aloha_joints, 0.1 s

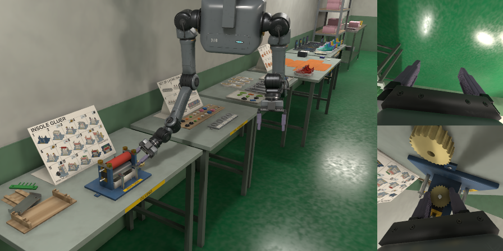R joints -6 -6 12 61 19 10 -26, 456 -378 66, 77 -47 -43, 23 84 -50, 45. L joints -11 6 0 126 1 -95 -1, 417 279 328, 34 8 -94, 2 100 9, 94. Torso joints 712. Base. Camera 1863 321 908, -89 -26 -38, -29 96 2
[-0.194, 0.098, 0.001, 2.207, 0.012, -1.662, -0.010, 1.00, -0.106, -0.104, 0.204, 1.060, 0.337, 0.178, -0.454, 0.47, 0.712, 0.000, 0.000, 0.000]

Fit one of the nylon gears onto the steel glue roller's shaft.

[-0.194, 0.098, 0.000, 2.207, 0.012, -1.662, -0.010, 1.00, -0.094, -0.100, 0.205, 1.053, 0.336, 0.174, -0.454, 0.32, 0.712, 0.000, 0.000, 0.000]
